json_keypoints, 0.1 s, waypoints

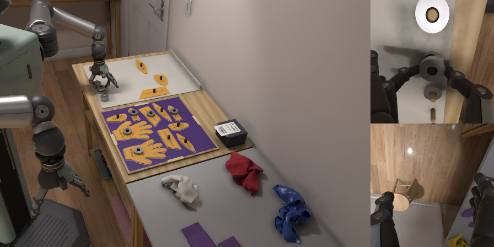R 491 -300 339, 0 0 -100, 50 87 0, 126, tips 0 -75 145, 23 74 147, 0 74 147, -23 74 147. L 75 640 46, 0 -1 -100, -77 -63 0, 37, tips 0 28 145, 23 -89 140, 0 -27 146, -23 -87 140. Base. Camera 973 -829 1197, -20 75 -63, 94 33 10
{"right": {"points": [491.2, -300.0, 458.8, 454.5, -363.4, 339.0, 527.2, -236.8, 338.6], "thumb": [0.0, -75.3, 145.1], "index": [23.0, 73.6, 146.7], "middle": [0.0, 73.6, 146.7], "ring": [-23.0, 73.6, 146.7]}, "left": {"points": [75.5, 640.2, 166.1, 53.4, 621.4, 46.2, 97.5, 657.6, 46.0], "thumb": [0.0, 28.1, 144.5], "index": [23.0, -89.3, 139.6], "middle": [0.0, -26.6, 146.0], "ring": [-23.0, -87.2, 140.3]}, "base": [0.0, 0.0, 0.000]}

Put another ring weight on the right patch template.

{"right": {"points": [491.5, -300.8, 459.0, 454.3, -363.9, 339.2, 527.1, -237.2, 338.9]}, "left": {"points": [85.0, 642.8, 188.6, 68.2, 629.1, 68.6, 101.3, 655.8, 68.5], "thumb": [0.0, 15.3, 141.3], "index": [23.0, -85.1, 142.4], "middle": [0.0, -7.5, 140.2], "ring": [-23.0, -80.0, 144.4]}, "base": [0.0, 0.1, 0.000]}
